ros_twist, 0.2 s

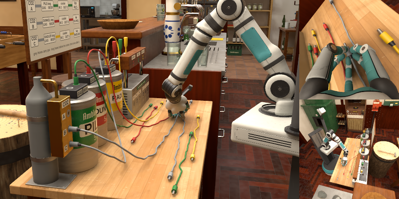R 547 -66 21, 25 -68 -69, -24 64 -73, 19, tips 0 -19 146, 16 -5 146, 11 12 145, -11 12 145, -19 -6 146. Base. Camera -281 1355 547, 56 -79 -27, -82 -58 0

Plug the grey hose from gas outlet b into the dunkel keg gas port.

twist: {linear: {x: 0.000, y: 0.000, z: 0.000}, angular: {x: 0.00, y: 0.00, z: 0.00}}
gripper: {position: 0.018}
thumb: {thumb_x: 0.000, thumb_y: 0.009, thumb_z: -0.002}
index: {index_x: -0.014, index_y: 0.003, index_z: -0.005}
middle: {middle_x: -0.006, middle_y: -0.009, middle_z: -0.003}
ring: {ring_x: 0.008, ring_y: -0.012, ring_z: -0.003}
little: {little_x: 0.011, little_y: 0.002, little_z: -0.002}
cmd_vel: {linear: {x: 0.000, y: 0.000}, angular: {z: 0.00}}
